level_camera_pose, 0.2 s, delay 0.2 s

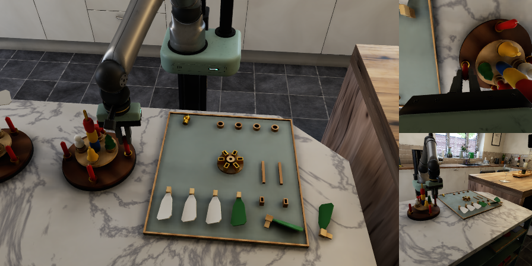R -211 741 691, 0 100 0, -100 0 -5, 12. Base. Camera 1699, 0 72 70, 100 0 0
R447685423500600500400500495012 B500500500

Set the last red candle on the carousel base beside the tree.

R447689423499600500400499495000
